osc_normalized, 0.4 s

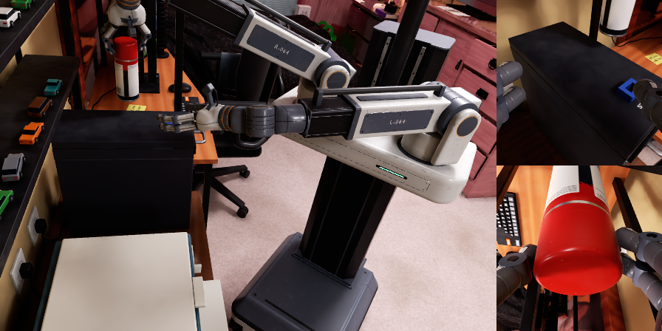R 384 -645 433, -20 -35 -91, 86 -51 1, 58, tips 0 -39 145, 12 35 146, -12 35 146. L 449 -389 348, 4 -95 -30, -100 -4 0, 91, tips 0 54 146, 12 -53 147, -12 -53 147. Camera 1106 187 832, -72 -38 -58, -55 83 13

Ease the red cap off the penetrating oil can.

[0.203, 0.279, -0.012, 0.011, -0.001, 0.072, 0.32, 0.000, 0.000, 0.000, 0.000, 0.000, 0.000, 0.000, 0.000, 0.000, -0.170, -0.459, -0.029, -0.110, -0.008, 0.023, -0.44, 0.000, 0.000, 0.000, 0.000, 0.000, 0.000, 0.000, 0.000, 0.000]
